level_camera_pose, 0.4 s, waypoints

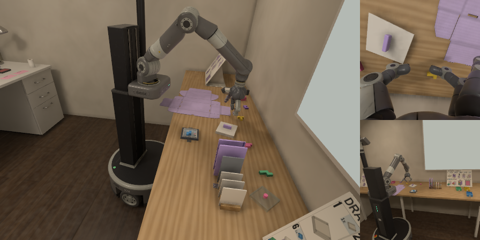R 373 571 1083, -1 100 0, 5 0 100, 43, tips 0 -34 158, 30 124 157, 0 32 160, -30 124 157. Base. Camera 655, 3 52 86, 100 -6 0
R593643521499600500505500600043t500500500i500500500m500500500r500500500 B500500500

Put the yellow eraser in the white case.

R611645532500600500503500600044
